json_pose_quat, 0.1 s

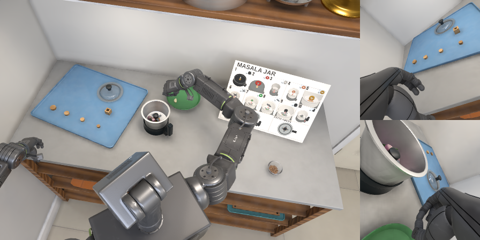R 598 -362 81, 23 -13 -97, 52 86 0, 0, tips 14 34 91, 16 44 92, 6 37 63, -8 34 56, -18 33 50. L 544 253 140, 0 0 -100, -94 33 1, 44, tips 13 -11 105, 20 -68 105, 5 -68 105, -8 -34 55, -18 -33 50. Base. Camera -97 34 1082, 46 -31 -83, -49 -87 5
{"right": {"position": [0.598, -0.362, 0.081], "rotation": [0.128, 0.266, 0.955, -0.033], "gripper": 0.000, "thumb": [0.014, 0.034, 0.091], "index": [0.016, 0.044, 0.092], "middle": [0.006, 0.037, 0.063], "ring": [-0.008, 0.034, 0.056], "little": [-0.018, 0.033, 0.050]}, "left": {"position": [0.544, 0.253, 0.140], "rotation": [0.001, 0.577, -0.817, -0.003], "gripper": 0.044, "thumb": [0.013, -0.011, 0.105], "index": [0.020, -0.068, 0.105], "middle": [0.005, -0.068, 0.105], "ring": [-0.008, -0.034, 0.055], "little": [-0.018, -0.033, 0.050]}, "base": [0.000, 0.000, 0.000]}

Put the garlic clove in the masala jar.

{"right": {"position": [0.600, -0.370, 0.072], "rotation": [0.114, 0.276, 0.954, -0.025], "thumb": [0.015, 0.031, 0.091], "index": [0.016, 0.046, 0.091], "middle": [0.006, 0.037, 0.061], "ring": [-0.008, 0.034, 0.054], "little": [-0.017, 0.033, 0.049]}, "left": {"position": [0.543, 0.253, 0.140], "gripper": 0.045, "index": [0.020, -0.067, 0.105], "little": [-0.017, -0.033, 0.050]}}
